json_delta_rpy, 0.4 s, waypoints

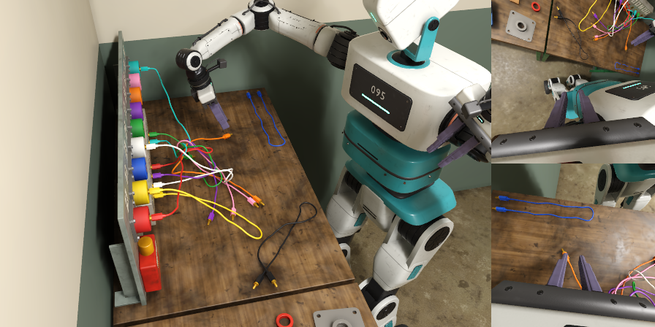R 361 -436 88, -36 12 -93, 31 95 0, 28. L 164 221 339, 3 -41 -91, 4 -91 41, 28. Base. Camera 896 660 953, -37 -66 -65, -87 49 0

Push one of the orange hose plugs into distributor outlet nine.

{"right": {"position": {"x": 0.2, "y": 2.4, "z": -27.3}, "rotation": {"roll": 0.1, "pitch": 0.0, "yaw": 7.1}}, "left": {"position": {"x": 0.1, "y": 0.1, "z": 0.3}}, "base": {"forward": 0.1, "left": 0.0, "turn_left": 0.0}}
